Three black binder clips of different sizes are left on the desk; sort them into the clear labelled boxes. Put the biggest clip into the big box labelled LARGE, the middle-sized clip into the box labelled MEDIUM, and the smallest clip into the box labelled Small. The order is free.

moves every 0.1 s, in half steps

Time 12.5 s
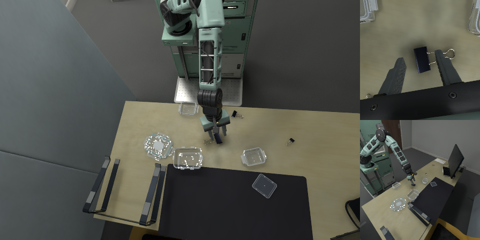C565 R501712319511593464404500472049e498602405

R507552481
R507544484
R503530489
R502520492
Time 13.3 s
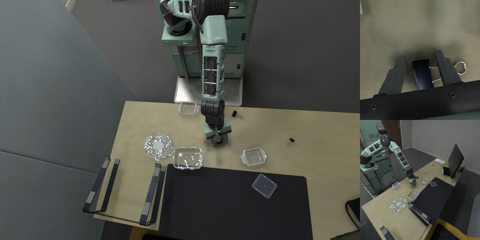C565 R502723315510593464403500474049e499611399

hold
R501498502500500500471
hold
hold
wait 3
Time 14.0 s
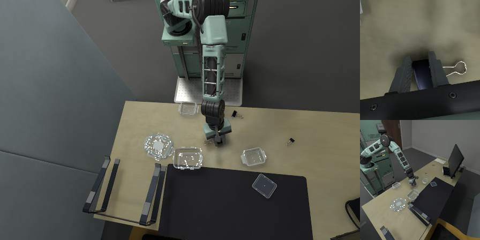C565 R502723315510593464403500474027e499611399

hold
hold
R494458499500502500491
R486420492
R466404476500506500500
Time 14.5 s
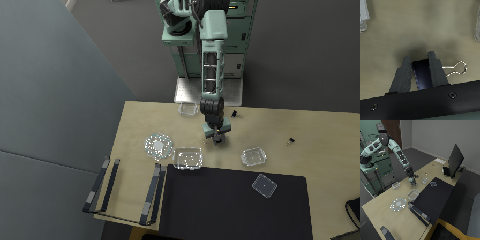C565 R501716314510593464403500475027e499608402

R446416463500510500500
R425436447500514500500
R415458437498516501500
R408484434498518501500
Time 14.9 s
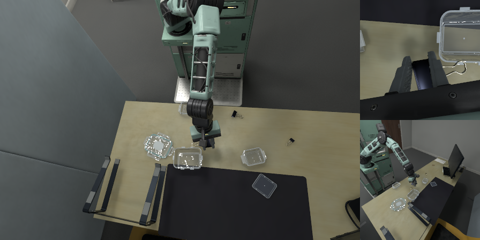C565 R489703305507593464402500482027e495607399

R412500437500518500500
R426516449500514500500
R446522463498510501500
R472516482498506501500
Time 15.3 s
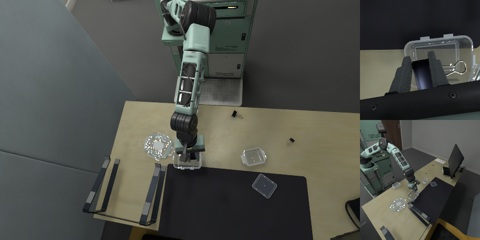C565 R472705292502593463400500494027e488617391

hold
R500498500
hold
hold
R501520502
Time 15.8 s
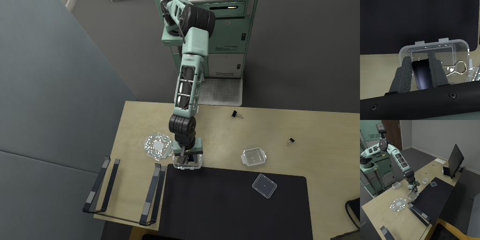C565 R470706292502593463400500495027e487618390

R499544503
R499556503
R501550502
R501542502
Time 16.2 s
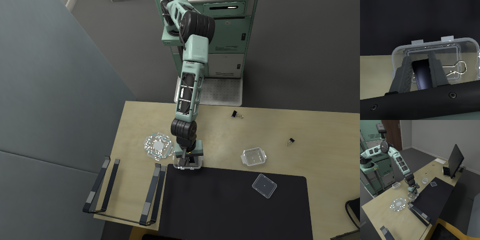C565 R470716291502593463400500495027e487622387

R501536502
R499524503499502498500
R499518503
R499508503500500500500
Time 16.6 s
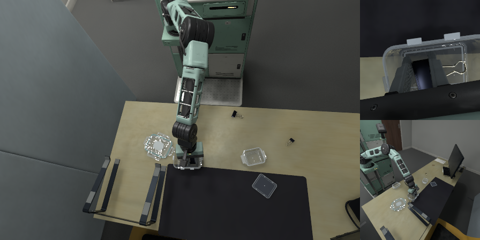C565 R470722292502593463400500496027e487625386

hold
hold
R501500502
hold
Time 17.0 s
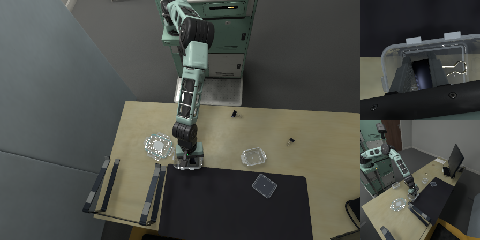C565 R470722292502593463400500495027e487625386

R501500502500500500510
R501498502500500500505
hold
hold
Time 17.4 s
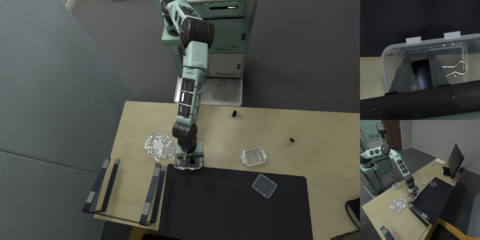C565 R470722292502593463400500495027e486625386

R500500500
hold
hold
R501496502
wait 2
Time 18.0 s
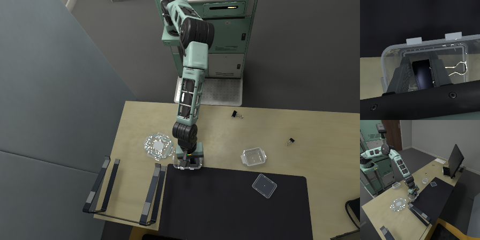C565 R470723292502593463400500495032e487626386

hold
R501460502
R501422502
R508398502
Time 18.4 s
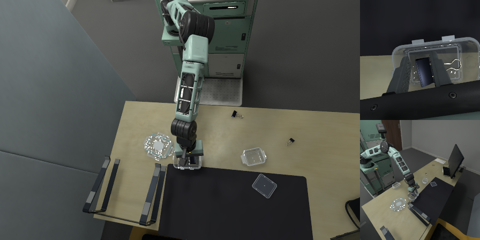C565 R470715292502593463400500495032e487622388

R520408506500496500492
R555436513499488498500
R588470521497482499500
R607494526497478499500
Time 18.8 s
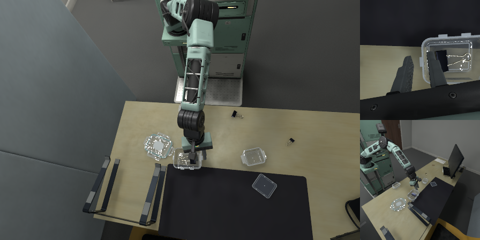C565 R484702294506592462401501486024e491614393

R613496527497476499500
R610498526496478498500
R610500526496478498500
R608502527499478498500
